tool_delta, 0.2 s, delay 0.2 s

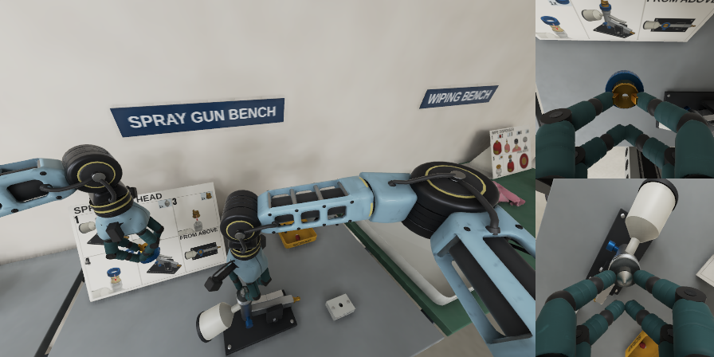R -43 445 230, 0 100 0, -75 0 66, 17, tips 19 -16 131, 19 16 131, -19 8 131, -19 -8 131. L -289 373 266, 0 100 0, 95 0 32, 18, tips 19 17 130, 19 -17 130, -19 -4 125, -19 5 125. Base. Camera 633, 0 54 84, 100 0 0

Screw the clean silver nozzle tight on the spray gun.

R500497501499500516483t500530482i500458470m500462467r500538468 L500500500500500500485t500468483i499545462m500530477r500470476 B500500500
